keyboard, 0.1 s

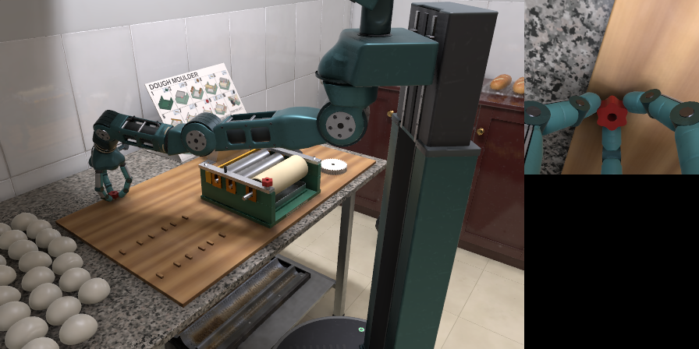R -448 612 1121, 0 100 0, 65 0 -76, 24, tips 0 -20 152, 18 11 152, -17 10 152. Base. Camera 644, -1 44 90, 100 1 0

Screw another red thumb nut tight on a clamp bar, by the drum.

> r6 x15 middle 0 0 1
